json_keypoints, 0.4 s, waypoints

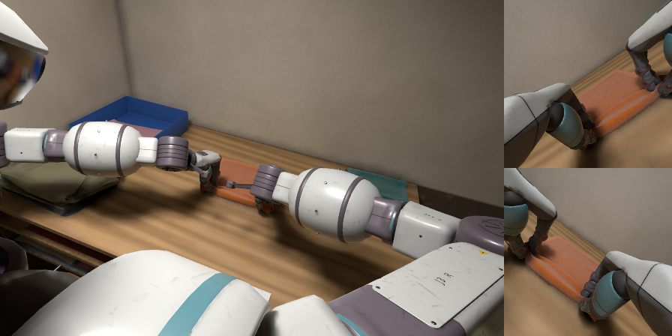R 725 -69 34, 17 6 -98, 97 16 18, 3, tips 23 41 154, 29 63 155, 6 65 155. L 729 113 35, 18 -4 -98, -98 7 -19, 4, tips 22 -40 155, 29 -63 155, 6 -65 155. Base. Camera 19 -249 683, 77 24 -58, 36 -93 9
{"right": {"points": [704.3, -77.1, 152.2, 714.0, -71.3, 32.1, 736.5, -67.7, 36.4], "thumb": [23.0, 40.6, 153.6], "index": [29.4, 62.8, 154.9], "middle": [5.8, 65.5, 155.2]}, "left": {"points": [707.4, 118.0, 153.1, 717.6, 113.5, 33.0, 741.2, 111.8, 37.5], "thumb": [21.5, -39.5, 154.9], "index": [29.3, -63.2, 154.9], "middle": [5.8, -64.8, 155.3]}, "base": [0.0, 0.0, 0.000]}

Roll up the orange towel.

{"right": {"points": [708.5, -76.3, 154.4, 717.5, -70.8, 34.4, 737.0, -67.6, 37.7], "thumb": [23.1, 54.7, 149.6], "index": [29.7, 53.5, 151.1], "middle": [5.8, 59.8, 152.3]}, "left": {"points": [711.3, 118.0, 155.4, 721.5, 113.9, 35.5, 741.2, 112.4, 38.9], "thumb": [22.7, -60.6, 148.9], "index": [28.8, -54.2, 150.9], "middle": [6.2, -59.3, 152.7]}, "base": [0.0, -0.2, 0.000]}
